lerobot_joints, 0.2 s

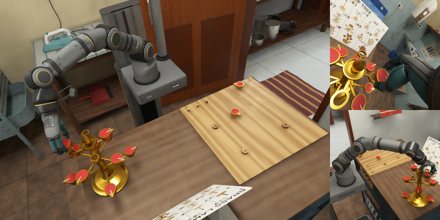R joints 51 41 -4 50 26 60 -42, 466 -428 289, -1 0 -100, 95 -32 -1, 35, tips 13 15 104, 18 62 105, 3 63 106. Torso joints 592. Base. Camera 1012 -267 830, -66 24 -71, 44 89 -12
{"j1.pos": 51.4, "j2.pos": 40.9, "j3.pos": -3.8, "j4.pos": 49.9, "j5.pos": 25.8, "j6.pos": 60.3, "j7.pos": -41.8, "grip.pos": 44, "thumb_x.pos": 13.2, "thumb_y.pos": 14.6, "thumb_z.pos": 104.2, "index_x.pos": 18.1, "index_y.pos": 62.4, "index_z.pos": 105.2, "middle_x.pos": 3.3, "middle_y.pos": 62.7, "middle_z.pos": 105.5, "t1.pos": 591.6, "forward.pos": 0.0, "left.pos": 0.0, "turn_left.pos": 0.0}

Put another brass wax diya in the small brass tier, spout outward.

{"j1.pos": 50.6, "j2.pos": 41.4, "j3.pos": -3.7, "j4.pos": 50.7, "j5.pos": 25.8, "j6.pos": 58.5, "j7.pos": -41.6, "grip.pos": 26, "thumb_x.pos": 14.3, "thumb_y.pos": 28.6, "thumb_z.pos": 101.4, "index_x.pos": 17.6, "index_y.pos": 53.2, "index_z.pos": 103.4, "middle_x.pos": 4.0, "middle_y.pos": 56.4, "middle_z.pos": 103.4, "t1.pos": 591.7, "forward.pos": 0.0, "left.pos": 0.1, "turn_left.pos": 0.0}
